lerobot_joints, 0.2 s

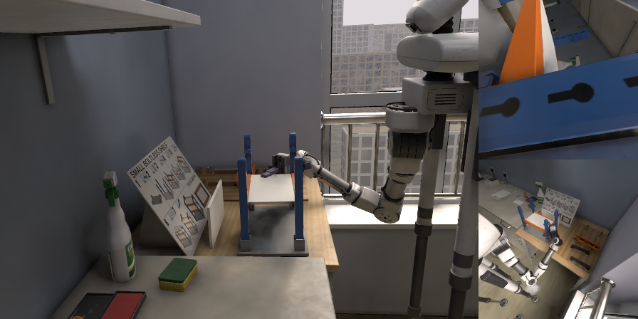R joints 102 31 -79 123 -71 65 -142, 670 -44 144, 55 84 0, 0 0 100, 8. Torso joints 674. Base. Camera 596 1189 579, 12 -95 -28, -99 -11 -5
{"j1.pos": 102.3, "j2.pos": 31.1, "j3.pos": -78.7, "j4.pos": 123.0, "j5.pos": -70.7, "j6.pos": 64.7, "j7.pos": -142.3, "grip.pos": 7, "t1.pos": 673.7, "forward.pos": 0.0, "left.pos": 0.0, "turn_left.pos": 0.0}

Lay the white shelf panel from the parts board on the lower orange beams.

{"j1.pos": 102.7, "j2.pos": 30.9, "j3.pos": -78.9, "j4.pos": 123.2, "j5.pos": -71.0, "j6.pos": 64.5, "j7.pos": -142.1, "grip.pos": 20, "t1.pos": 673.7, "forward.pos": 0.0, "left.pos": 0.0, "turn_left.pos": 0.0}
